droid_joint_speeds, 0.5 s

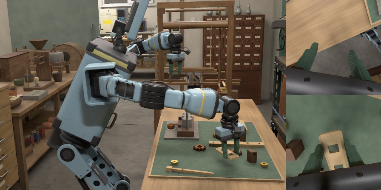R joints 120 56 -105 73 -84 73 -96, 589 -452 67, 9 3 -100, -93 -36 -9, 43. L joints 147 67 -100 114 107 -101 1, 427 347 263, 0 0 -100, -72 -69 0, 62. Torso joints 400. Base. Camera 254 -1863 671, -1 97 -24, 100 1 -3

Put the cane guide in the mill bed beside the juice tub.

[0.10, 0.16, 0.15, 0.83, -0.16, -0.14, 0.36, 0.70, 0.00, 0.00, 0.00, 0.00, 0.00, 0.00, 0.00, 0.44, 0.000, 0.000, 0.000, 0.000]
